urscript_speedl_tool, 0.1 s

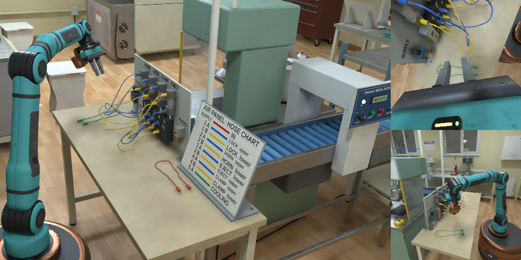R -441 711 2060, 43 87 -24, -50 1 -87, 26. Camera 984, 2 44 90, 100 -5 0

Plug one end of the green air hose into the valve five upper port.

speedl(in_tool([-0.158, 0.069, 0.062, -0.77, -0.01, 1.35]), a=5)
rq_move(195)
